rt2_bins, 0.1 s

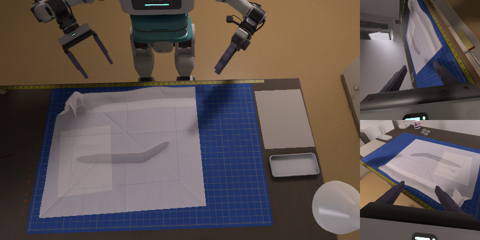R 394 -248 1061, 58 44 -68, 45 -87 -17, 106. L 408 247 1054, 69 -59 -41, -40 16 -90, 92. Camera 998 71 1947, -38 1 -92, 3 100 0

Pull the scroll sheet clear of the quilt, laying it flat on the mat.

0 136 117 122 124 129 113 52 132 116 127 143 117 117 84
